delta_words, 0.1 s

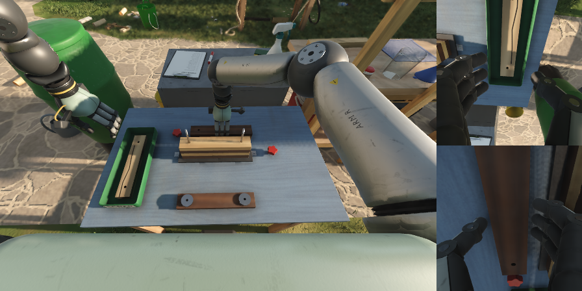R 17 597 503, 0 100 0, 2 0 -100, 61, tips 0 -40 145, 23 38 147, 0 38 147, -23 38 147. L -374 402 333, 0 100 0, -100 0 -3, 60, tips 0 40 145, 23 -38 147, 0 -38 147, -23 -37 147. Base. Head 0 56. Camera 655, 0 83 56, 100 0 0

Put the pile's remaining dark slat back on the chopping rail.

R down 14 away 1 tipaway 0 close 10t500505500i500495500m500495500r500495500 L right 0 open 1t500500500i500500500m500500500r500500500 B500500500
